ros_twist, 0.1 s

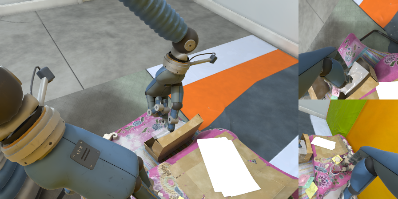R 687 -81 251, 0 0 -100, 100 0 0, 154, tips 26 -17 196, 37 167 198, 7 168 200, -22 168 194. L 766 286 90, 23 -65 -73, 61 -48 63, 0, tips 27 -62 197, 30 -87 199, 11 -71 103, -19 -68 93. Camera 788 -278 741, -13 72 -69, 97 23 5

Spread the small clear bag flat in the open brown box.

right_twist: {linear: {x: 0.000, y: 0.000, z: 0.000}, angular: {x: 0.00, y: 0.00, z: 0.00}}
right_gripper: {position: 0.154}
right_thumb: {thumb_x: 0.000, thumb_y: 0.000, thumb_z: 0.000}
right_index: {index_x: 0.000, index_y: 0.000, index_z: 0.000}
right_middle: {middle_x: 0.000, middle_y: 0.000, middle_z: 0.000}
right_ring: {ring_x: 0.000, ring_y: 0.000, ring_z: 0.000}
left_twist: {linear: {x: 0.010, y: -0.017, z: -0.012}, angular: {x: 0.00, y: 0.00, z: 0.00}}
left_gripper: {position: 0.000}
left_thumb: {thumb_x: 0.000, thumb_y: 0.000, thumb_z: 0.000}
left_index: {index_x: 0.000, index_y: 0.000, index_z: 0.000}
left_middle: {middle_x: 0.000, middle_y: -0.001, middle_z: 0.016}
left_ring: {ring_x: 0.000, ring_y: 0.000, ring_z: 0.000}
